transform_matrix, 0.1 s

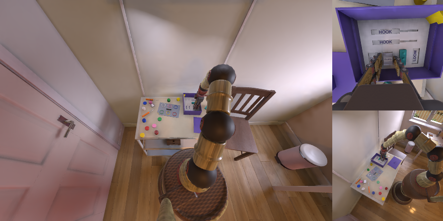R 553 -378 45, 6 2 -100, 91 -41 4, 37. Base. Camera 44 159 951, 52 -22 -83, -38 -92 0
matrix: 0.413 0.909 0.055 0.553 0.910 -0.415 0.025 -0.378 0.045 0.040 -0.998 0.045; gripper: 0.037
base: 0.000 0.000 0.000

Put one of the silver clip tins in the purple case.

matrix: 0.413 0.909 0.056 0.554 0.909 -0.415 0.024 -0.378 0.045 0.041 -0.998 0.045; gripper: 0.046
